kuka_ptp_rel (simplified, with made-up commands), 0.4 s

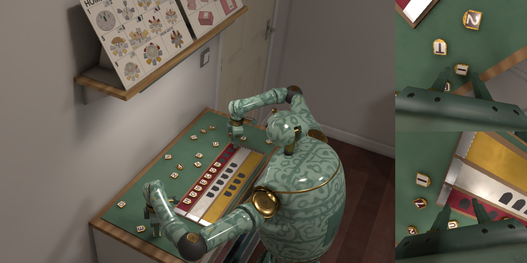R joints 121 50 -105 112 131 -102 47, 491 -228 60, 0 0 -100, -70 71 0, 51. L joints 130 79 -116 111 129 -108 110, 451 422 47, -1 0 -100, -70 71 1, 51. Torso joints 208. Base. Camera -316 1269 1407, 45 -65 -61, -81 -59 3

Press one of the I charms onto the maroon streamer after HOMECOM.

R: PTP_REL {A1 2.52, A2 10.89, A3 -4.42, A4 -3.20, A5 -0.75, A6 -0.86, A7 13.73}
